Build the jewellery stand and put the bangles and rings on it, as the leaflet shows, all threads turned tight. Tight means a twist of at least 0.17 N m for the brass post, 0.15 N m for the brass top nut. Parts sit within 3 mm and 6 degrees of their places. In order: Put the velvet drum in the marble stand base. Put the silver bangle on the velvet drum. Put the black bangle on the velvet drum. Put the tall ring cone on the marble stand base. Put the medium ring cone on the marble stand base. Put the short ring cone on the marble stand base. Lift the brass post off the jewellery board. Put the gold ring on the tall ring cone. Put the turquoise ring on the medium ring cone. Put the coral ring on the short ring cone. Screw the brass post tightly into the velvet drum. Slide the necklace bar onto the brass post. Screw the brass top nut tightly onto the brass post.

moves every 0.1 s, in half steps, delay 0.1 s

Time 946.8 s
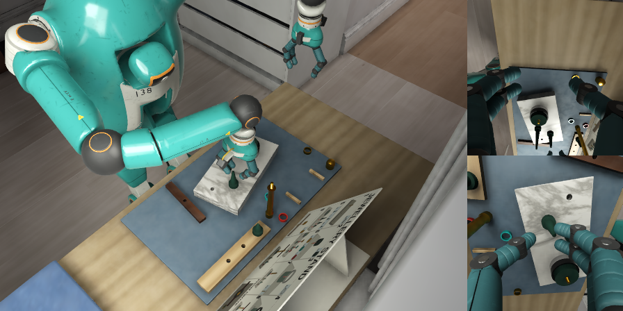C551 R497714413490599508420487558023t500480646i512519647m488519647e432658386 L546692490500600501573501431059t500539645i512462646m488462647e539625563

R548516391496514498500
R542530405497512497500
R530540424496512496500
R520542451494508497500
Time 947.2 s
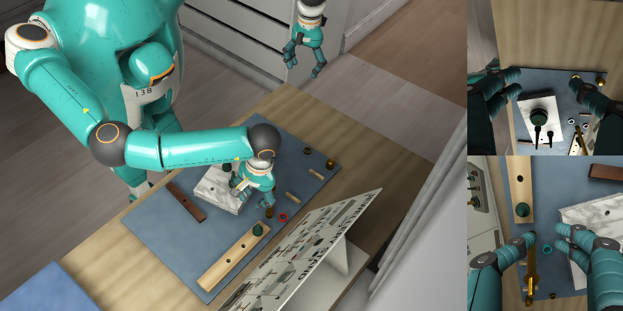C551 R506716391491599508426489566023t500480646i512520647m488519647e437656390 L546692490500600501573501431059t500539645i512462646m488462647e539625563

R510540476496504498500
R504528493
R501514499
hold
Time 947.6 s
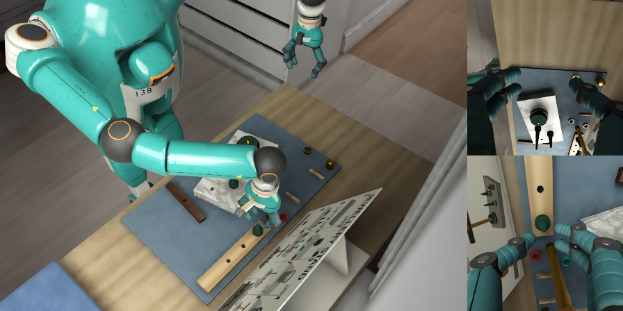C551 R509724384493600506429491569023t500480646i512520647m488519647e440658394 L546692490500600501573501431059t500539645i512462646m488462647e539625563

hold
R500500500
R500506500
R501520501
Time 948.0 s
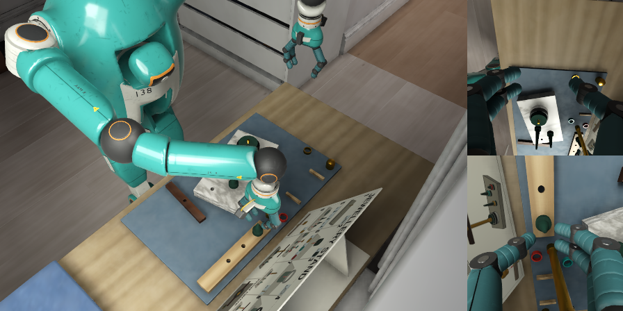C551 R509725384493600506428491569023t500480646i512520647m488519647e440658394 L546692490500600501573501431059t500539645i512462646m488462647e539625563

R501532501501500501500
R501538501
R501534501
R500526500
